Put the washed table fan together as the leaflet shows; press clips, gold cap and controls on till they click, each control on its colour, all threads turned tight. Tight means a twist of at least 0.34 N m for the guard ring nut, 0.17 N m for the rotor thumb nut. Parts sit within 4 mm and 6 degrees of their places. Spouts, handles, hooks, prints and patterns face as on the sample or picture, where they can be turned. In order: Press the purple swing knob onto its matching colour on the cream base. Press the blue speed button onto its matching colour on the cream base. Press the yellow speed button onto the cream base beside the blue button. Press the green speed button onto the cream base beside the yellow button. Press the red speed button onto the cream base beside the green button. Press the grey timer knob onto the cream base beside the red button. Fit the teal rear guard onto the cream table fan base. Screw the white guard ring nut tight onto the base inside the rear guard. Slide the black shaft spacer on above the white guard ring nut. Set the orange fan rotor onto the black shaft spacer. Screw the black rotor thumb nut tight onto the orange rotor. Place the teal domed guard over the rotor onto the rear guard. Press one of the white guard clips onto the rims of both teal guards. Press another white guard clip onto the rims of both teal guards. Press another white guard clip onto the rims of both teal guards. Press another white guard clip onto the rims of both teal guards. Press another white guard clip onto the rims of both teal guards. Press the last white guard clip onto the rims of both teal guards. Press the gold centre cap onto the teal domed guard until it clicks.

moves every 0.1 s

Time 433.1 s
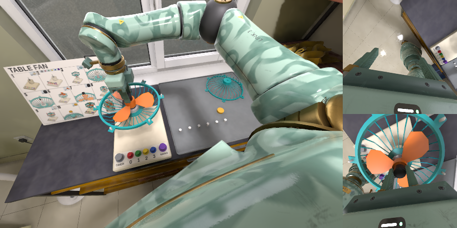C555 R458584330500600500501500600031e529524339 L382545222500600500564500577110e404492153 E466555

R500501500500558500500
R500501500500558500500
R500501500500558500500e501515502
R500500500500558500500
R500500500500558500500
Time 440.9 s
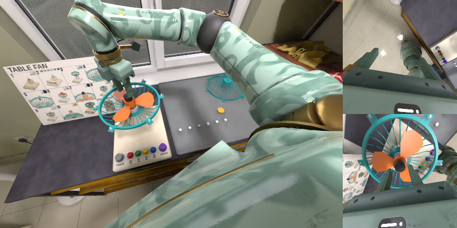C555 R458575330500600500583500445044e529530339 L382544222500600500564500577110e404491153 E466555

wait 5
R500500499
hold
hold
hold
R505497503500499500500
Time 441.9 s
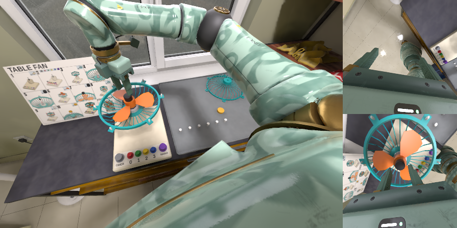C555 R458574330500600500583500445044e529530339 L382544222500600500564500577110e404491153 E466555

R512495507500498500500
R525497513500497500500
R536501519500496500522
R544506524500495500500
R547510526500494500500
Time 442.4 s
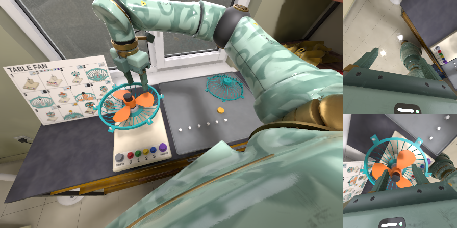C555 R472574337499600500587501450066e543529342 L382544222500600500564500577110e404491153 E466555

R548513526500494499500
R548513526500494499500
R548512526500494499500
R549512527500494500500
R549513527500494500500
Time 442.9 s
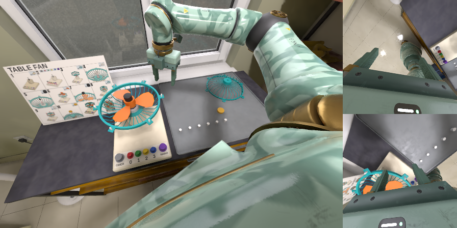C555 R497580351500600500592500460066e568532341 L382544222500600500564500577110e404491153 E466555

R548513526500494500500
R548512526500494499500
R548512526500494499500
R548513526501494499500
R548513527501495500500
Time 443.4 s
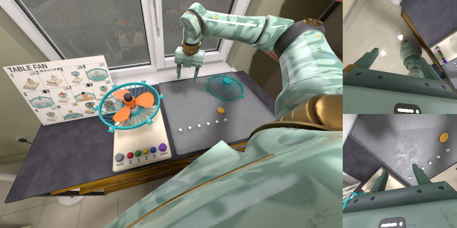C555 R522587365500600500596500471066e587534334 L382544222500600500564500577110e404491153 E466555

R548513527500495500500
R548512527500494499500
R548512526500494499500
R548512526501494500500
R549513526501494500500
